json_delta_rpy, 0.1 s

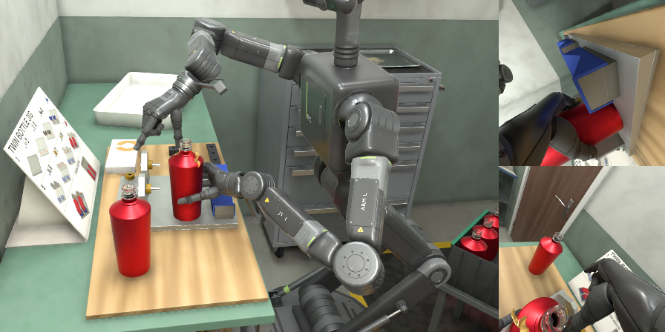R 512 77 237, 19 10 -98, 86 47 21, 72, tips 15 -12 123, 15 106 124, 6 44 74, -9 40 66, -21 39 60. L 452 75 97, 95 -13 -30, 14 99 3, 71, tips 15 -4 125, 21 -92 128, 5 -87 126, -13 -90 121, -28 -104 102. Base. Camera 554 1194 762, -21 -86 -46, -98 21 5

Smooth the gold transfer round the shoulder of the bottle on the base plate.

{"right": {"position": {"x": -2.0, "y": -0.8, "z": -0.3}}, "left": {"grip": 0.57}}
